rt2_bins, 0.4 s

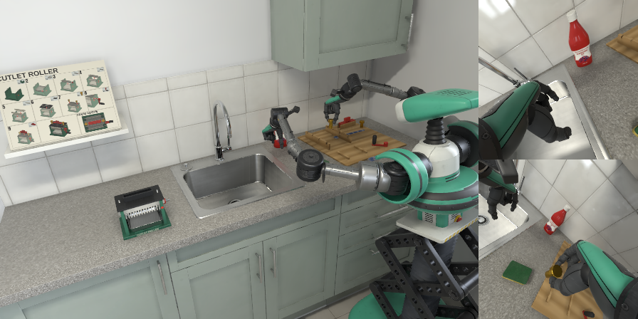R 527 59 1161, 0 1 -100, 100 1 0, 12, tips 15 28 124, 16 66 125, 6 45 63, -10 43 56, -22 42 51. L 659 281 1058, -6 -15 -99, -100 7 5, 40, tips 15 -9 124, 15 -85 125, 6 -44 74, -10 -40 66, -22 -39 60. Base. Camera -594 1210 1805, 77 -44 -47, -52 -85 -7

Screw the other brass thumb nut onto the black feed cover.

0 128 128 128 128 128 128 255 128 128 128 128 128 128 128 128 128 128 128 128 128 128 128 128 128 128 128 128 128 148 128 128 128 128 128 128 128 128 128 128 128 128 128 128 128 126 141 80
